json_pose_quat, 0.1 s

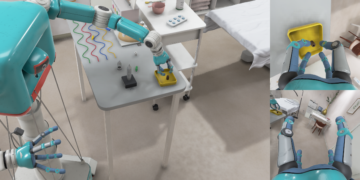R 319 -382 1143, 90 42 -7, 38 -87 -32, 126, tips 0 -73 123, 72 0 123, 0 72 123, -72 0 123. L 657 331 910, 41 3 -91, 46 85 23, 37, tips 0 25 123, 25 0 123, 0 -25 123, -25 0 123. Base. Camera 615 -897 1961, -7 71 -70, 99 12 2
{"right": {"position": [0.319, -0.382, 1.143], "rotation": [0.253, -0.731, -0.042, -0.633], "gripper": 0.126, "thumb": [0.000, -0.073, 0.123], "index": [0.072, 0.000, 0.123], "middle": [0.000, 0.072, 0.123], "ring": [-0.072, 0.000, 0.123]}, "left": {"position": [0.657, 0.331, 0.910], "rotation": [0.196, 0.260, 0.943, 0.069], "gripper": 0.037, "thumb": [0.000, 0.025, 0.123], "index": [0.025, 0.000, 0.123], "middle": [0.000, -0.025, 0.123], "ring": [-0.025, 0.000, 0.123]}, "base": [0.000, 0.000, 0.000]}

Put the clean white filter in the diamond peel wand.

{"left": {"position": [0.638, 0.350, 0.939], "rotation": [0.181, 0.200, 0.961, 0.062]}}
